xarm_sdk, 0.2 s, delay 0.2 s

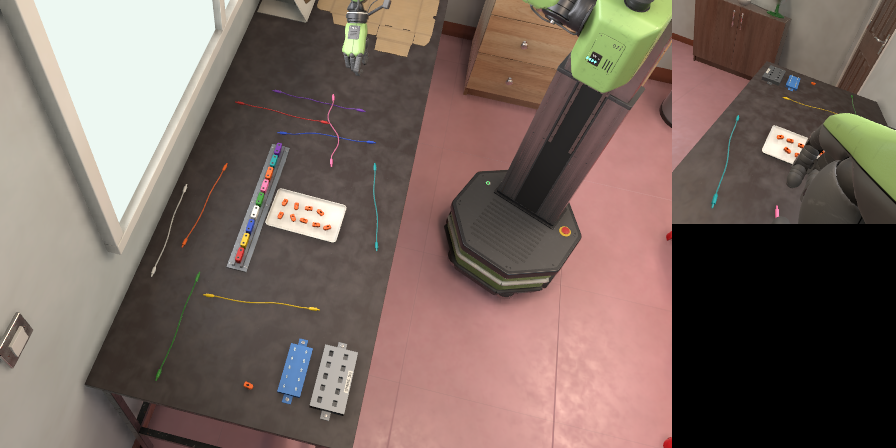R 451 -558 276, -5 27 -96, 94 34 5, 17, tips 17 25 106, 17 69 107, 6 43 74, -10 40 66. Base. Camera 1691 178 1669, -46 -28 -84, -61 79 7
arm.set_servo_cartesian([451.4, -557.9, 276.2, 177.0, -15.5, 110.8])
arm.set_gripper_position(146)
arm.move_thumb(16.7, 24.7, 106.2)
arm.move_index(17.1, 69.1, 107.4)
arm.move_middle(6.2, 43.4, 73.9)
arm.move_ring(-10.0, 40.3, 65.9)
base.move(0.0, 0.0, 0.0)

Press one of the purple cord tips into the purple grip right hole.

arm.set_servo_cartesian([452.2, -558.3, 233.2, 176.9, -15.8, 111.0])
arm.set_gripper_position(145)
arm.move_thumb(17.5, 24.3, 106.1)
arm.move_index(17.1, 69.2, 107.5)
arm.move_middle(6.0, 43.2, 74.1)
arm.move_ring(-10.2, 40.3, 65.7)
